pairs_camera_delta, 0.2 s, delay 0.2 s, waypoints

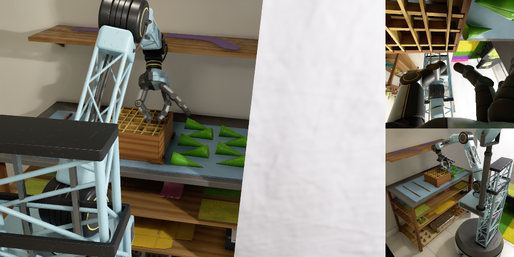R -144 -48 1458, 2 99 -14, 99 -4 -12, 16, tips 0 -21 176, 30 125 157, 0 18 178, -30 124 157. Base. Camera 781, 4 -90 -43

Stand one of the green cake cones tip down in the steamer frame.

position x=+15 y=-19 z=+58 rotation rx=+8.0 ry=-9.7 rz=-17.1 grip=+1 thumb thumb_x=+0 thumb_y=+0 thumb_z=+0 index index_x=+0 index_y=+0 index_z=+0 middle middle_x=+0 middle_y=+0 middle_z=+0 ring ring_x=+0 ring_y=-1 ring_z=+1 | base forward=+0 left=+0 turn_left=+0.0
